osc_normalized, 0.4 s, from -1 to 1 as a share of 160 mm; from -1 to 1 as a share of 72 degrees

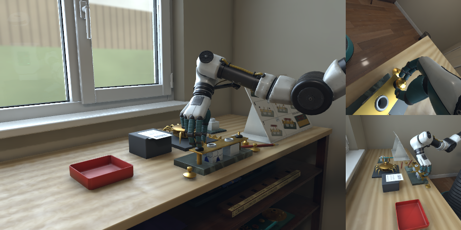R 565 -286 92, 1 0 -100, 16 99 0, 29, tips 17 25 124, 24 69 125, 6 69 125, -10 40 60, -22 39 54. Base. Camera 384 495 317, 32 -93 -18, -95 -32 -2

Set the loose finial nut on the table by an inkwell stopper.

[-0.006, 0.001, 0.001, -0.003, 0.005, -0.566, 0.37, -0.007, -0.005, 0.000, 0.000, 0.000, 0.000, 0.000, 0.008, 0.000, 0.000, 0.003, 0.022, -0.001, 0.003, 0.024, 0.000, 0.000, 0.000]
